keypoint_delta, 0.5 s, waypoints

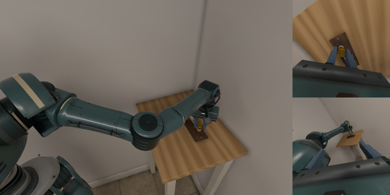R -347 266 -78, 63 12 77, 70 33 -63, 110. L 201 566 448, -1 100 1, -91 -1 41, 26. Base. Camera 631, -5 64 76, 100 8 0

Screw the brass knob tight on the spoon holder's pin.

R500500500 L500500500490499503511499494 B500500500
